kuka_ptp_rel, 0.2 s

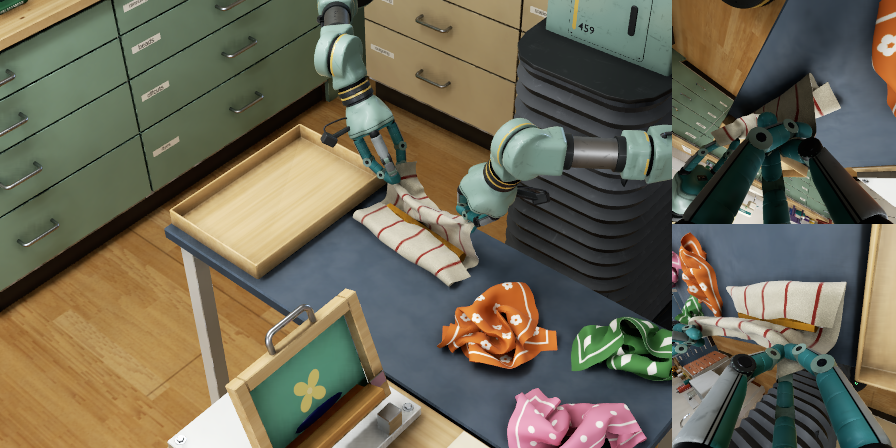R joints 84 45 -83 89 -93 78 -33, 557 -146 91, 5 57 -82, -63 -62 -47, 0, tips 0 -6 148, 6 3 149, -7 6 150. L joints 87 24 -83 74 -100 90 92, 585 35 102, -4 -46 -88, 33 83 -45, 31, tips 0 -19 134, -4 22 134, 30 0 127. Torso joints 301. Base. Camera 1709 852 1324, -53 -53 -66, -68 74 -5

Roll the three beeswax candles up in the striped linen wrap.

R: GRIP(23.7)
L: PTP_REL {A1 -0.29, A2 1.55, A3 0.33, A4 4.54, A5 -0.60, A6 -0.76, A7 3.32}
L: GRIP(47.0)
SET_base({forward 14.0, left 0.0, turn_left 0.00})
